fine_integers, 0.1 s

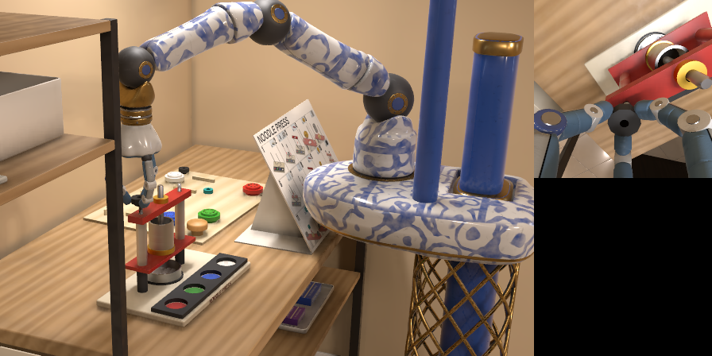R 439 462 214, 0 -1 -100, -90 -44 0, 25, tips 0 -20 146, 18 11 146, -18 10 146. Base. Camera -262 1713 725, 32 -90 -31, -94 -34 3
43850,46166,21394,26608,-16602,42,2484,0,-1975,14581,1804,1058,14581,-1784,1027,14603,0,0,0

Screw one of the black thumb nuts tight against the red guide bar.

43814,46096,22063,26612,-16601,42,1012,0,-846,14055,317,331,13881,-221,110,13815,-10,7,0
